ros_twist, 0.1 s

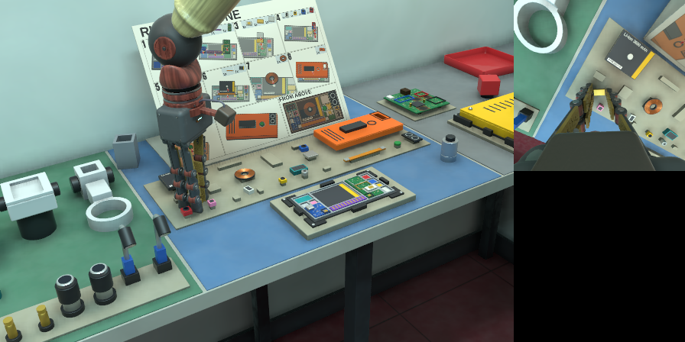R 486 593 21, -1 0 -100, 67 -74 -1, 27. Camera -375 778 545, 83 -29 -48, -36 -93 -6

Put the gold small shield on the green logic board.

twist: {linear: {x: 0.000, y: 0.000, z: 0.000}, angular: {x: 0.00, y: 0.00, z: 0.00}}
gripper: {position: 0.022}
